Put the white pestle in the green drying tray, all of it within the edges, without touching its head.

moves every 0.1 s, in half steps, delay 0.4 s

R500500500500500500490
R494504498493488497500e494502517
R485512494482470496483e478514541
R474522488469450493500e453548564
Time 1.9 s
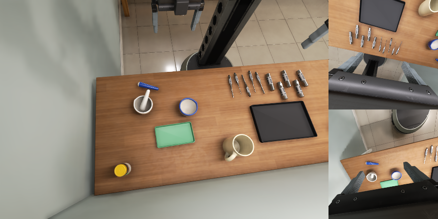C572 R515596349500600500599500512110e494513406 L625587331500600500401500488110e673504377

R466530481458436493490e433588577
R464538472451432495500e428616578
R467544458448432498490e440618569
R474550443449436500500e458598549
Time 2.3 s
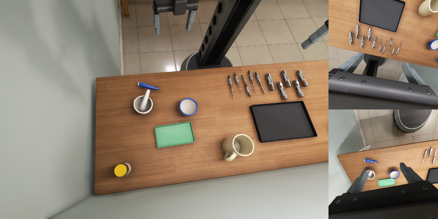C572 R513597348503600493597499524091e492514410 L625587331500600500401500488110e673504377

R478558428450440503491 L503500499
R480564416456442505500
R482566410465446508490
R483566408475446514500
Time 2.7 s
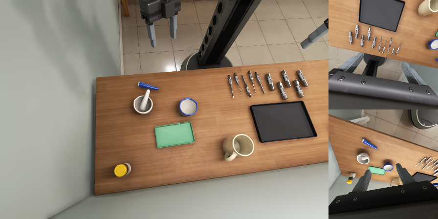C572 R507605342516592465577510563071e480533424 L624587331500600500401500488110e673504377

R483562413485446522490
R484554428494448528500
R487546448502450529490e525646388 L503500499
R492534465507452528500e536604392
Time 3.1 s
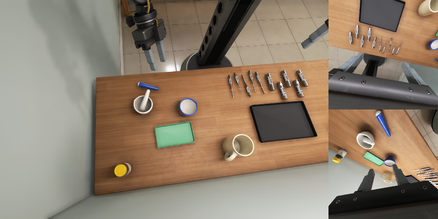C572 R503617326529582450547533582052e475548424 L625587331500600500401500488110e673504377

R495524475508456524500e534540408
R494518483509462522500e526492431
R492514488507464522500e518468445
R491510490508462520500e520454452 L501498503
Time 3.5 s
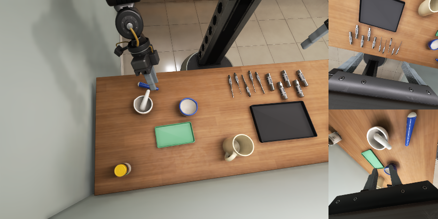C572 R500627313532585458510541591031e476573405 L625587331500600500401500488110e673504377

R488512493509460521500e521450448
R488512493511458521500e529450445
R486512497513450522500e538446437 Le502500501
R484512498516442525500e551438427
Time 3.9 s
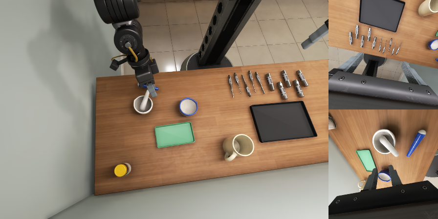C572 R499631309528591470480536591031e481575390 L625587331500600500401500488110e673504377

R480510503521434525500e565436417
R476508506523426524500e585444404
R476504508525428520500e588454411
R480502508522438515500e584470424
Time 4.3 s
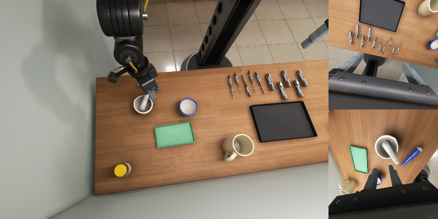C572 R496633308523596486448524582031e487566379 L625587331500600500401500488110e673504377

R486500508515460510500e557490451
R492500504509480505500e531498475
hold
hold
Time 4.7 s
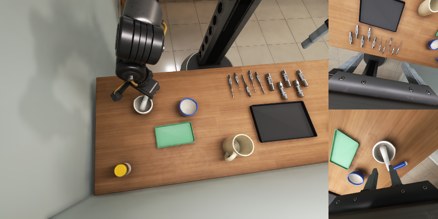C572 R492635309510599508414505551031e501555362 L625587331500600500401500488110e673504377

R499500502500500500500
R502500501
R502506501
R500526504
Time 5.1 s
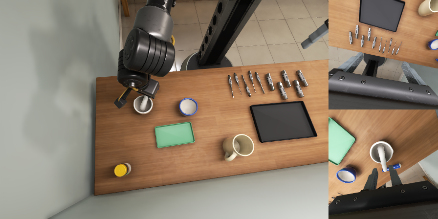C572 R490635309506599514408500539031e508553356 L625587331500600500401500488110e673504377

R499548508
R501556509
R502552507
R504540506
R503526503
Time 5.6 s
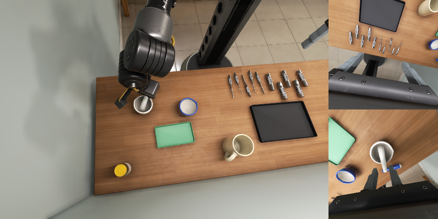C572 R491636310506599514408500539031e508554356 L625587331500600500401500488110e673504377

R501512503 L502500501
hold
R500500500
R500500500500500500468
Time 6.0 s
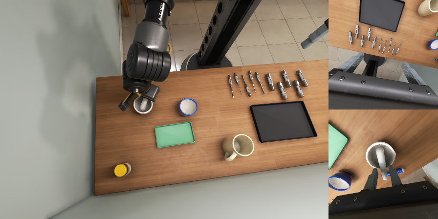C572 R491646311506599514408500539031e506559357 L625587331500600500401500488110e673504377

hold
R502500501
hold
hold
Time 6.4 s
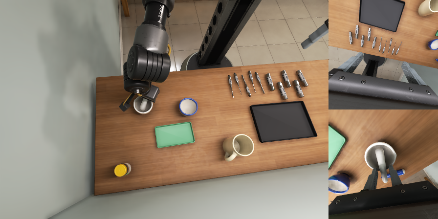C572 R491648311506599514408500540031e505560357 L625587331500600500401500488110e673504377

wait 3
R503480499499504504500
R507456494497512507500
R522434476493526519500
R541430460491540531500
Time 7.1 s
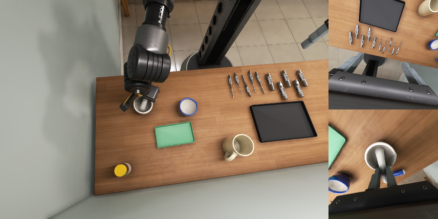C572 R491648311506599514408500540017e505560357 L625587331500600500401500488110e673504377

R560446441486548537500e542458473
R571470430482550538500e561472457
R575496425480548535500
R577512424477548534500
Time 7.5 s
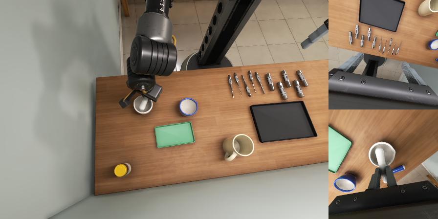C572 R493640308499599511414494550017e504556359 L625587331500600500401500488110e673504377

R574526427473548533500
R571536430468548533500
R569546434467546532500
R565552439465544530500
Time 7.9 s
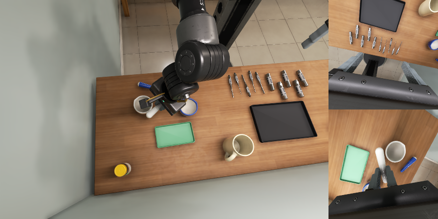C572 R506635295477597504438482576017e515550352 L625587331500600500401500488110e673504377

R550552450469536525500
R532546467476526519500
R514528484485514512500
R506512496
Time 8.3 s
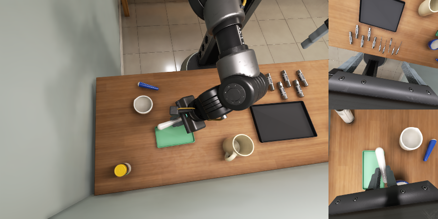C572 R518641283459591497465487593016e534558340 L625587331500600500401500488110e673504377

R500500500497502501500
hold
hold
hold
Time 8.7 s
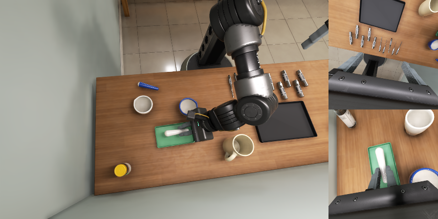C572 R525650276446584492485500599016e550569335 L625587331500600500401500488110e673504377

R498514499
R495530496
R495540496
R497536497500498500500
